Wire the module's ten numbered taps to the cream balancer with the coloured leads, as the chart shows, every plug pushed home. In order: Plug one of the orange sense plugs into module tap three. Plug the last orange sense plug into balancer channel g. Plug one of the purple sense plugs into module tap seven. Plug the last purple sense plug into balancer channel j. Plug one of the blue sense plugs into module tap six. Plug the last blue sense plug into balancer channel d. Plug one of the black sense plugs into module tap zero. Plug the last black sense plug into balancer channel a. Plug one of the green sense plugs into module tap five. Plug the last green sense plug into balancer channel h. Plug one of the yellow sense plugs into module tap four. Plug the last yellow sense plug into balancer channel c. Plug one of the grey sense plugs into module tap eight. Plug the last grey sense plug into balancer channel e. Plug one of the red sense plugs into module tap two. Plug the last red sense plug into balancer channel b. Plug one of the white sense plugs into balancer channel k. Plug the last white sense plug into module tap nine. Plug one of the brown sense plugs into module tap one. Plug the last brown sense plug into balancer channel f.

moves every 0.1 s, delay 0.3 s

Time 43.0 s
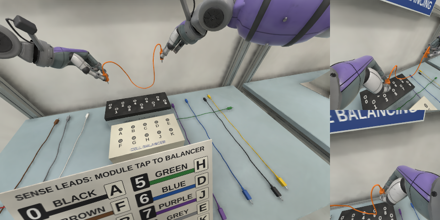C546 R495541361437577509515500599001t515536624i516558625m507545563r490543556e585507291 L444552342564577500499500400001t515465624i516443625m507455563r490457556e379541255 E500546

R455531495501496500500e466513515 L524516467500516499500
R455531495500495500500 L524516467500516500500
R457529496500495500500 L523515468500516500500
R459532495500496500500 L523517469499515500500
R470534497501497500500 L517523477499511500500e500504499
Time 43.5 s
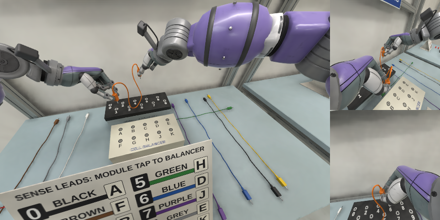C546 R472557358436577504507500600001t515536624i516558625m507545563r490543556e569514300 L457560324562576482471500404001t515465624i516443625m507455563r490457556e378543250 E500546

R481537498 L510531486500507500500
R492540499 L505537494
R497538500 L502538498500501500500
R501531500 L500530500
R501521500 L499521500
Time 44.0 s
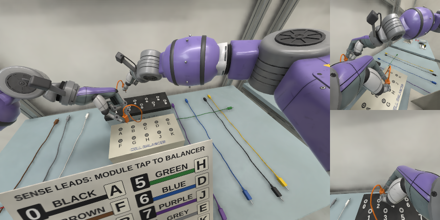C546 R455574356436577500500500600001t515536624i516558625m507545563r490543556e555525304 L466571311556577469451500413001t515465624i516443625m507455563r490457556e378545249 E500546

R501510500 L500510500
R500504500 L500504500
hold
hold
R500507500 L500507501
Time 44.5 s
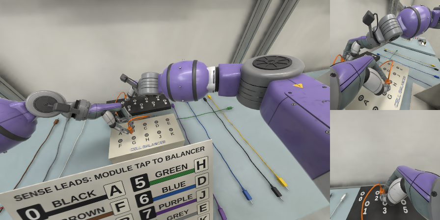C546 R454588356436577500500500600001t515536624i516558625m507545563r490543556e553534304 L467585310556577468450500413001t515465624i516443625m507455563r490457556e379549248 E500546

R500513500 L500513501
R500515500 L500515501
R500510501 L499511500
R500509500 L500508500
R500506500 L500506500
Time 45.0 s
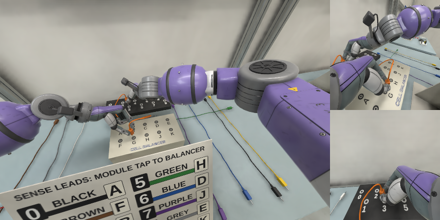C546 R454592356436577500500500600001t515536624i516558625m507545563r490543556e553537304 L466589311556577468450500413001t515465624i516443625m507455563r490457556e379551248 E500546

R500505500 L500505500
R500504500 L500504500
R500503500 L500503500
hold
hold
